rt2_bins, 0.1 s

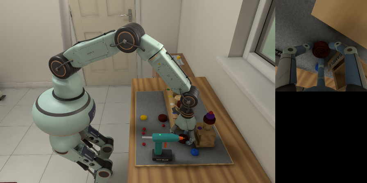R 534 -215 779, -1 0 -100, 100 -5 -1, 49, tips 0 -33 146, 27 16 146, -28 16 146. Base. Camera 305 -843 1487, 1 83 -56, 100 -3 -3

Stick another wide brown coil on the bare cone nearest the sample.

0 127 128 133 128 128 128 195 128 128 128 128 128 128 128 128 128 128 128 128
